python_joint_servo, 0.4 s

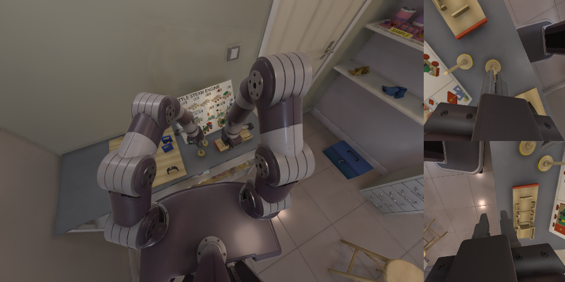R joints -4 15 17 128 -1 20 -103, 342 -171 203, 1 -1 -100, 95 31 0, 24. L joints -23 38 29 84 25 33 -113, 424 -25 119, -11 -20 -97, -91 42 2, 6. Torso joints 796. Base. Camera 10 -14 837, 51 -10 -85, -19 -98 0
right.servo_j([-0.072, 0.255, 0.304, 2.232, -0.019, 0.344, -1.795])
right.gripper.move(0.024)
left.servo_j([-0.409, 0.665, 0.500, 1.459, 0.435, 0.582, -1.968])
left.gripper.move(0.006)
torso.move(0.796)
base.move(0.000, 0.000, 0.000)

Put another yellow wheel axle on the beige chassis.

left.servo_j([-0.411, 0.679, 0.511, 1.452, 0.450, 0.558, -1.986])
left.gripper.move(0.000)
